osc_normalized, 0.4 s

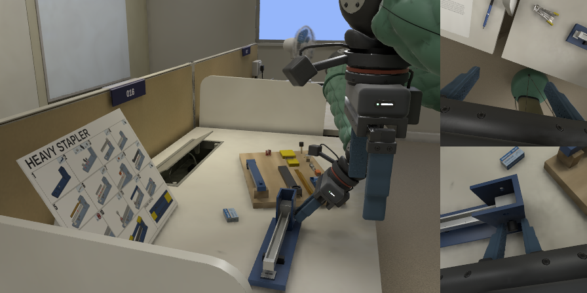R 639 -87 47, 63 -8 -77, -13 -99 0, 26. L 588 372 310, 0 0 -100, 0 -100 0, 110. Camera 678 847 500, 16 -94 -30, -99 -16 0

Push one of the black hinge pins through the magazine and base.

[-0.039, 0.003, 0.047, 0.000, 0.000, 0.000, 0.52, 0.000, 0.000, 0.000, 0.000, 0.000, 0.000, -1.00]
